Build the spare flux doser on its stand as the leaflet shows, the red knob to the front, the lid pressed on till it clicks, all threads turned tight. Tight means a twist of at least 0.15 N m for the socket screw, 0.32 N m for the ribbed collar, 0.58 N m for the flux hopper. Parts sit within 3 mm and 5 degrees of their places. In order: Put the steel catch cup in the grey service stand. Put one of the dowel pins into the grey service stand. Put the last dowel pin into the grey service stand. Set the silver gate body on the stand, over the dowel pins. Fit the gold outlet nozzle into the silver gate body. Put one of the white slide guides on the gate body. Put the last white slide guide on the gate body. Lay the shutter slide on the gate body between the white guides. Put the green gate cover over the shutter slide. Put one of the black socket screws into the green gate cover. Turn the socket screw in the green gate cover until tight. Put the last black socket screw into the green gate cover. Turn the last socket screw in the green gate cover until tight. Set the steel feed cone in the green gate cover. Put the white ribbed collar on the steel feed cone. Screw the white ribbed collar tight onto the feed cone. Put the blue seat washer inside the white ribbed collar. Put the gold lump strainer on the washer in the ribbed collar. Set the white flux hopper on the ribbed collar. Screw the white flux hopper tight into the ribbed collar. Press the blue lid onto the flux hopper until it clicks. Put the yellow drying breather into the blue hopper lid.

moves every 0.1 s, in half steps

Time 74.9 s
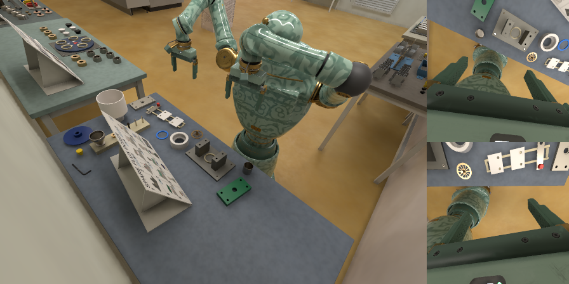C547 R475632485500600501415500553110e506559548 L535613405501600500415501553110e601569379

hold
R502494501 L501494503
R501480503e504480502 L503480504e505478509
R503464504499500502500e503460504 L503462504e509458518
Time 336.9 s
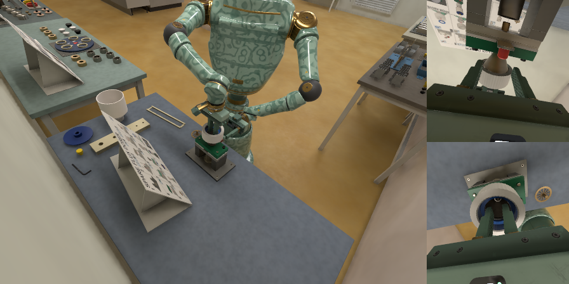C547 R511653407500600500429500570018e469579463 L520664418429501430570501429055e613617441

hold
R500500500
R500498500 L501498502498500501500
R501476502500498500500 L513486508482506508500
R499444504500496500500 L532470519461516515500e541526520
R494426519500494500500 L549456532444524521500
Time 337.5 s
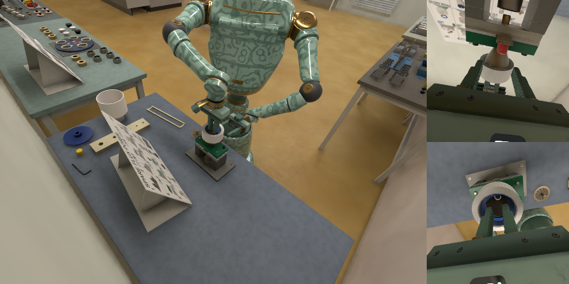C547 R511648407500600500428500569018e468576464 L523661419426488434567495426055e616619443

R486424539501490502500 L558450539432528525500
R473452564501486502500 L557448544427532527500
R463488589502484499512 L560450547422536526500
R455520604502482499500 L563452548422536525500
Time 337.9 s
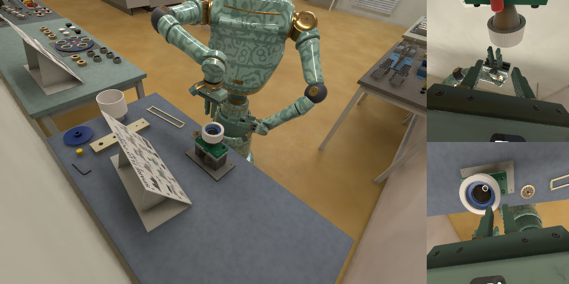C547 R506638419499600500422500562029e456568469 L535651427421449467554467422055e624622446

R453532611502480499500 L567454547419538521500e508494497
R456538608502480499500 L569456542416538520500e503484490
R461546598503482501500 L570458539413540519500
R469570578503482501500 L571462535410542514500
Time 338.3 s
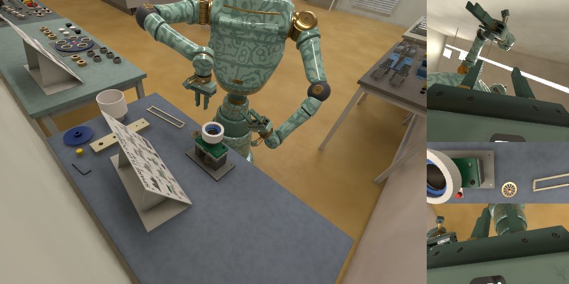C547 R498644438500600499415500552030e440570480 L547643435426434515543436436055e626619445

R477596556503480501500 L575464529405542511500
R486616539502480499500 L580466519397544508500
R491620524502480499500 L580470511394544504500
R494618515500482500500 L580472498389544497500e533378461
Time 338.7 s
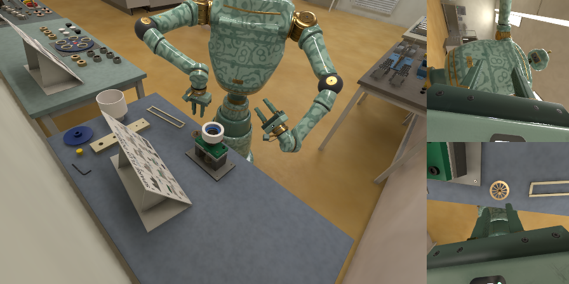C547 R493668449499600501408499538030e437584484 L564635440446469578534407487055e631605439

R497608510500486500500 L578474486388542494500
R498582505498490501500 L577476472388538487500
R499556503 L576476457387534484500
R500528500497498499500 L574474445387528477500
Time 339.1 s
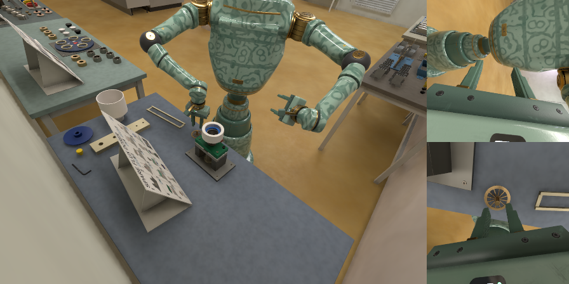C547 R493686450499600501405499531030e439596484 L580631435470540586532419549055e642579437

L570472434386522475500
L567468424387516473500
L565464419389512470500
L553464431409506474500
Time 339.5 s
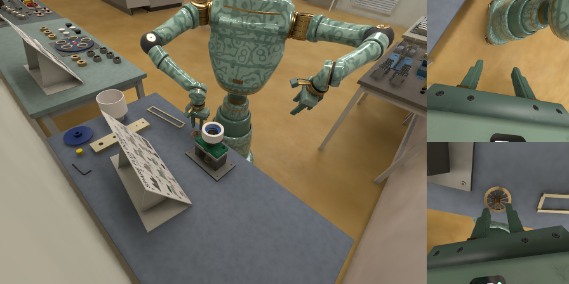C547 R493687450500600500405500531030e439597484 L594625421491594532530471591055e656562446

L537470447432502481500
L521482470461500490500
hold
L501498497
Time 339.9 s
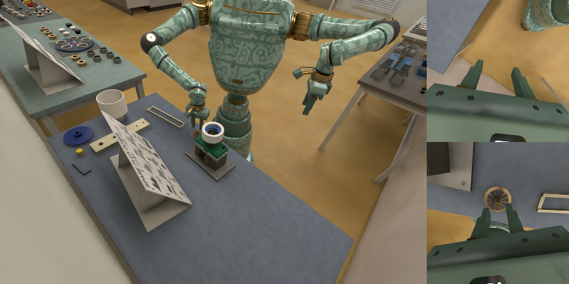C547 R493687450500600500405500531030e439597484 L599621413500600501529499596055e661559451

L500498500499500498500
hold
hold
R501524502
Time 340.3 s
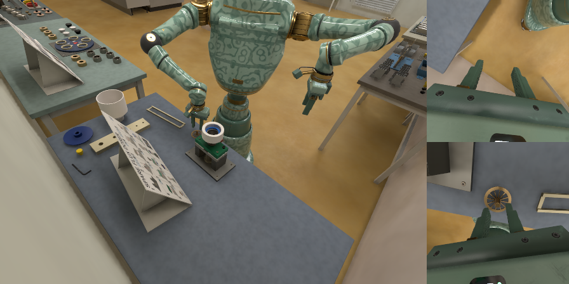C547 R493687450500600500405500531030e439597484 L599621413501600500529499596055e661558451

R501546502
R501550502
R500534500
R500518500
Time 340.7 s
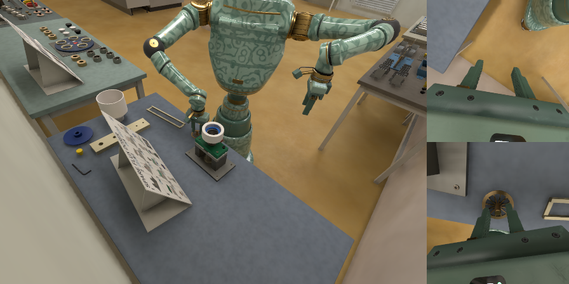C547 R493696450500600500405500531030e442602485 L599621413501600500529499596055e661558451

hold
hold
R500498500500500500470
hold
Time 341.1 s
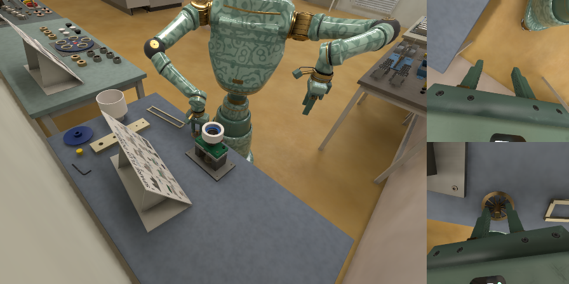C547 R493697450500600500405500531022e442603485 L599621413501600500529499596055e661558451

hold
hold
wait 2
R501460502
R500420500
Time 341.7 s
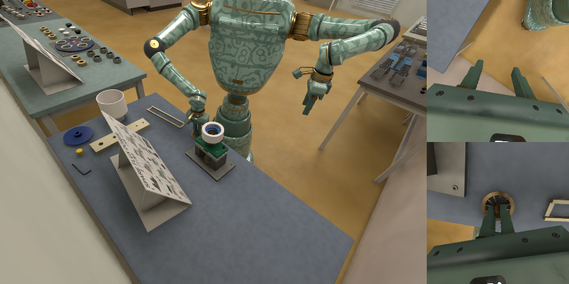C547 R493694451500600500405500531011e441601485 L599621413501600501529499596055e661558451

R499388498500498500500
R501378497
R502370495
R504370492503498501500
